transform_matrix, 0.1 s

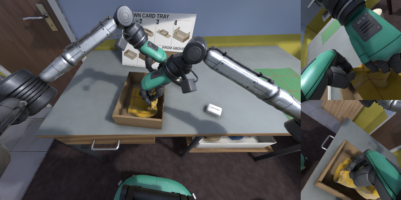R 423 50 893, -1 1 -100, -2 100 1, 0, tips 11 51 119, 21 55 125, 3 60 127, -12 51 122, -28 53 109. L 534 47 922, 1 1 -100, 0 100 1, 0, tips 17 -45 121, 16 -60 125, 3 -57 124, -12 -53 121, -27 -54 110. Base. Head 8 40. Camera 171 12 1222, 61 11 -78, 14 -99 -3
right matrix: -1.000 -0.022 -0.008 0.423 -0.022 1.000 0.008 0.050 0.008 0.008 -1.000 0.893; gripper: 0.000; thumb: 0.011 0.051 0.119; index: 0.021 0.055 0.125; middle: 0.003 0.060 0.127; ring: -0.012 0.051 0.122; little: -0.028 0.053 0.109
left matrix: -1.000 0.003 0.011 0.534 0.003 1.000 0.007 0.047 -0.011 0.007 -1.000 0.922; gripper: 0.000; thumb: 0.017 -0.045 0.121; index: 0.016 -0.060 0.125; middle: 0.003 -0.057 0.124; ring: -0.012 -0.053 0.121; little: -0.027 -0.054 0.110
base: 0.000 0.000 0.000
head: 0.141 0.696

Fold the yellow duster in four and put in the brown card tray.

right matrix: -1.000 -0.021 -0.009 0.423 -0.021 1.000 0.008 0.050 0.008 0.009 -1.000 0.891; thumb: 0.019 0.074 0.105; index: 0.019 0.036 0.115; middle: 0.005 0.047 0.121; ring: -0.012 0.052 0.122; little: -0.028 0.054 0.109
left matrix: -1.000 0.005 0.011 0.535 0.005 1.000 0.007 0.046 -0.011 0.007 -1.000 0.920; thumb: 0.020 -0.073 0.105; index: 0.020 -0.038 0.116; middle: 0.004 -0.048 0.120; little: -0.027 -0.055 0.110
